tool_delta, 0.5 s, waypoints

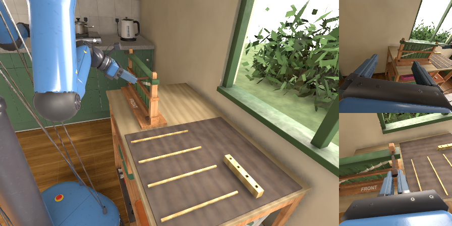R -139 325 809, 75 57 33, 40 0 -92, 15. L -646 270 1278, 98 14 10, 11 0 -99, 94. Base. Camera 589, 4 52 86, 100 -7 0

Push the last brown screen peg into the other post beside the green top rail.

R506499508500500500485 L500500500 B500500500
